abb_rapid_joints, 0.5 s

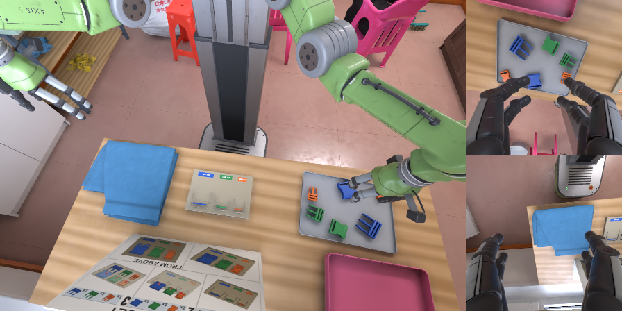R joints 32 -42 92 68 105 164 -17, 358 -369 297, 0 0 -100, 0 100 0, 126, tips 18 -74 147, 18 74 147, -18 74 147, -18 -74 147. L joints 41 -16 68 50 46 -129 106, 393 471 185, -1 0 -100, 20 -98 0, 54, tips 18 40 147, 18 -31 147, -18 -31 147, -18 31 147. Torso joints 837. Base. Camera 603 161 733, -41 -10 -91, -21 98 -2
T_ROB_R: MoveAbsJ [31.9,-41.8,91.6,68.4,105.3,164.5,-16.6], vmax, fine, tool0;
T_ROB_R: g_MoveTo 126.1;
T_ROB_R: Set_thumb [18.4,-73.8,146.7];
T_ROB_R: Set_index [18.4,73.7,146.7];
T_ROB_R: Set_middle [-18.4,73.7,146.7];
T_ROB_R: Set_ring [-18.4,-73.7,146.7];
T_ROB_L: MoveAbsJ [41.2,-15.5,67.6,50.3,46.1,-128.8,106.5], vmax, fine, tool0;
T_ROB_L: g_MoveTo 54.1;
T_ROB_L: Set_thumb [18.4,39.5,147.0];
T_ROB_L: Set_index [18.4,-30.6,147.0];
T_ROB_L: Set_middle [-18.4,-30.6,147.0];
T_ROB_L: Set_ring [-18.4,30.6,147.0];
Set_torso [837.1];
Set_base [0.0,0.0,0.0];

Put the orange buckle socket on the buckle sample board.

T_ROB_R: MoveAbsJ [31.8,-42.6,93.4,67.2,106.0,163.6,-15.8], vmax, fine, tool0;
T_ROB_L: MoveAbsJ [48.0,-8.1,56.7,47.7,40.0,-119.0,99.0], vmax, fine, tool0;
T_ROB_L: g_MoveTo 33.8;
T_ROB_L: Set_thumb [18.4,24.9,145.0];
T_ROB_L: Set_index [18.4,-21.0,144.7];
T_ROB_L: Set_middle [-18.4,-21.0,144.7];
T_ROB_L: Set_ring [-18.4,21.0,144.7];
Set_torso [833.7];
Set_base [0.0,-0.1,0.0];
